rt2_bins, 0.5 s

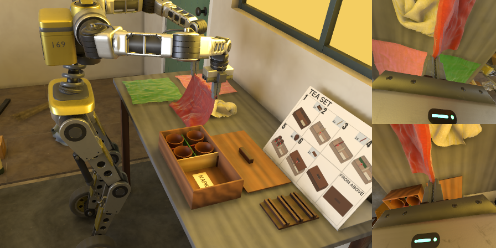R 499 -211 157, 0 0 -100, 100 5 0, 2. L 489 10 157, 0 0 -100, -100 -5 0, 2. Base. Camera -58 -1337 803, 31 79 -53, 94 -32 7

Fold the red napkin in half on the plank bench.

0 113 127 176 128 129 126 255 113 128 175 128 128 128 255 128 128 128
